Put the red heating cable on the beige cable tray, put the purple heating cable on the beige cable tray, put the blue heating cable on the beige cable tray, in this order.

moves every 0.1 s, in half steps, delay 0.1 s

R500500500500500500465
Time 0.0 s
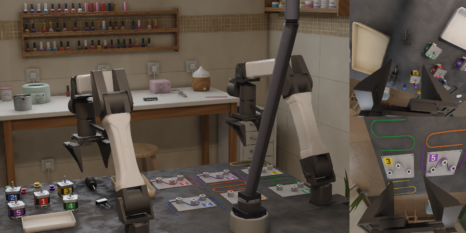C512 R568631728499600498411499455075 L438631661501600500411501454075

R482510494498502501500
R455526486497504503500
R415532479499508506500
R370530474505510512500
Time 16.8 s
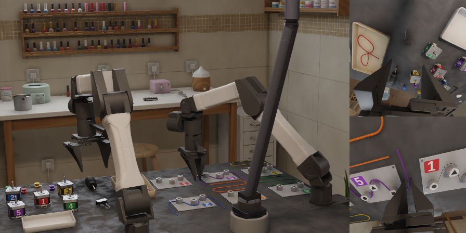C512 R518657712499600498405499469014 L438631661501600500411501454075

hold
R499542498499500498497
hold
R499542498497500500497
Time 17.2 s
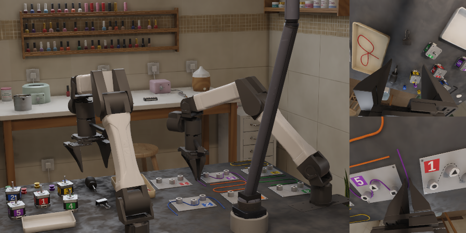C512 R518657712499600498405499469007 L438631661501600500411501454075

hold
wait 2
R499494498501498502500
R502450499504496505496
R508412504508492506500
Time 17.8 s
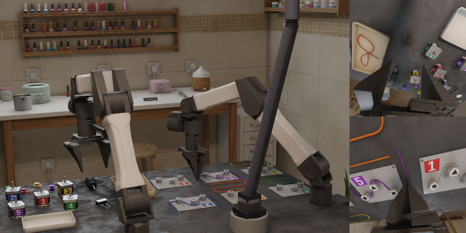C512 R518657712499600498405499469000 L438631661501600500411501454075

R516380510515488509500
R517350517524480517500
R516334523533474527500
R530328517533466527500
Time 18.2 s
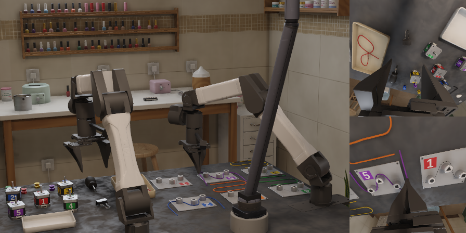C512 R519645713495600503407496464000 L438631661501600500411501454075

R543330509532462526500
R546342506529462526500
R544352510529462526500
R535358515532464526500
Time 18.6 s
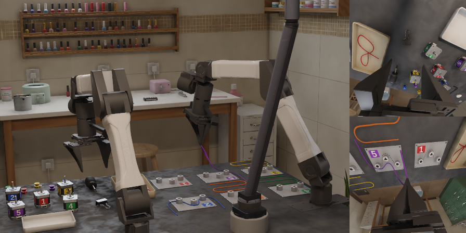C512 R522621715478596517414489450000 L438631661501600500411501454075

R525358518536464528500
R517352517539464532500
R510340512545464536500
R507330505549462537500
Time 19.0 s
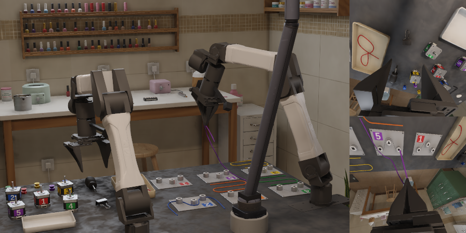C512 R525606717465590526423489437000 L438631661501600500411501454075

R498322501552462538500
R487320497553462539500
R478328492553462539500
R466354481548462536500
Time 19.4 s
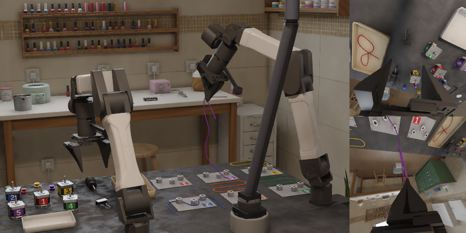C512 R525584717447576538435492425000 L438631661501600500411501454075

R452382470542458533500
R434412461537458532500
R416440458531460531500
R393476458521464529500
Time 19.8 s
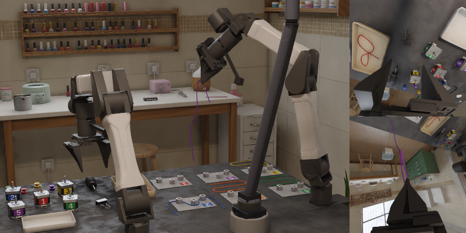C512 R519572713432562539449498414000 L438631661501600500411501454075

R372510458512468527500
R355520462510472525500
R344512465513476525500
R335492462520474530500
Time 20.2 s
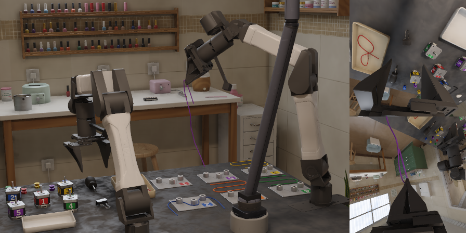C512 R504573706422554532461498408000 L438631661501600500411501454075

R331474458522472533500
R341468455519478533500
R358464456514484530500
R381472463509492521500
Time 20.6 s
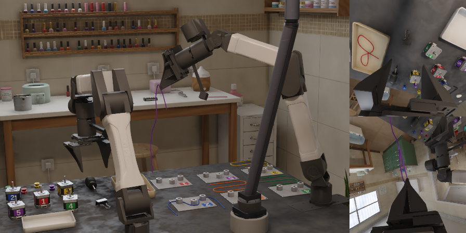C512 R483574698413544524473500404000 L438631661501600500411501454075

R405488469505498512500
R425500478501502504500
R443514484
R464520491
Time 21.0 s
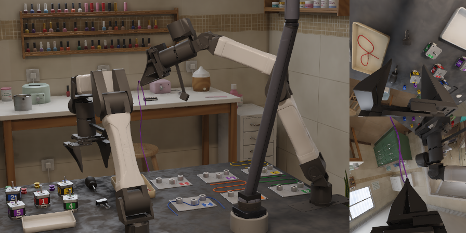C512 R470570694410536522476501403000 L438631661501600500411501454075

hold
hold
hold
hold
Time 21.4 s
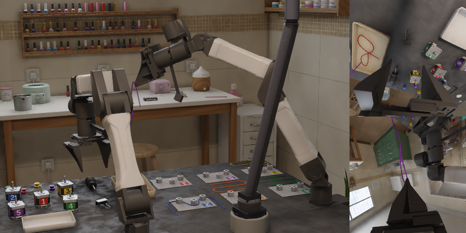C512 R468571693410537523475501403000 L438631661501600500411501454075

R496514498
hold
hold
hold
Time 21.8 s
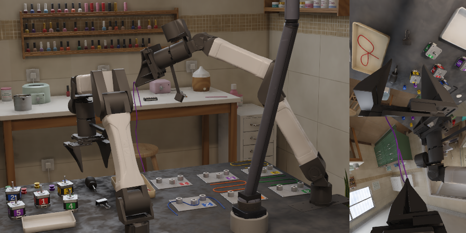C512 R468571693410537523475501403000 L438631661501600500411501454075

hold
R496544501499500486500
R497570500499500477500
R498602488492500468500
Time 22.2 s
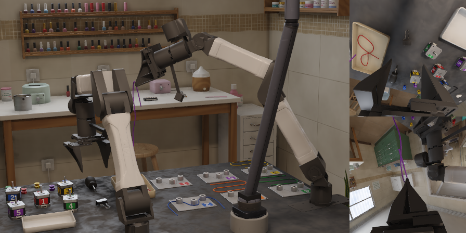C512 R468572693411538523475501403000 L438631661501600500411501454075

R501628470481504458500
R508638444475504453500
R514640419467506450500
R520630393461504452500
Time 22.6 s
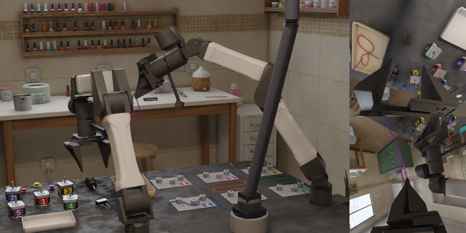C512 R468586689417553520475498403000 L438631661501600500411501454075

R527614379455502454500
R536612383455504454500
R541616396455508452500
R542618424455518454500
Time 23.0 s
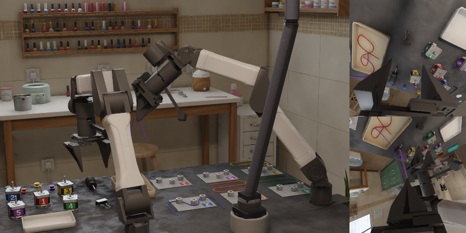C512 R471599674429569509474486404000 L438631661501600500411501454075

R539618453455530454500
R528612480455538462500
R510608502457546470500
R498610525461550475500
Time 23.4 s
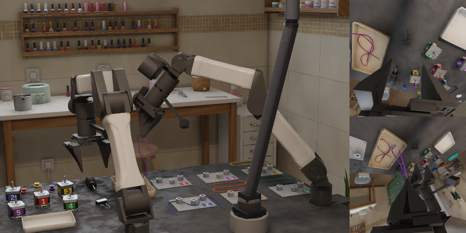C512 R474610669440580504461475411000 L438631661501600500411501454075

R487612550465556480500
R472606567467558485500
R463600575468558493500
R463606569471552493500
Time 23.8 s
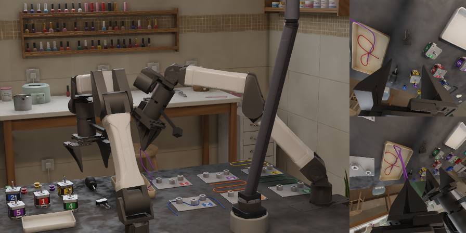C512 R473623676449586506439468427000 L438631661501600500411501454075

R467604561474546493500
R469594554477540498500
R470588548482534500500
R467580548485530504500
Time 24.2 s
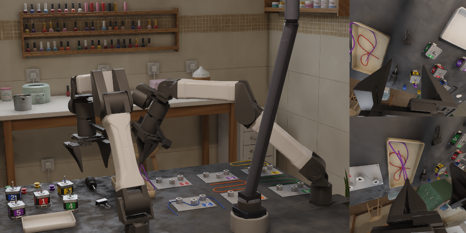C512 R471635685453588507425465444000 L438631661501600500411501454075

R464576550488528507500
R456568554489526512500
R450560559490526516500
R451560563491526515500
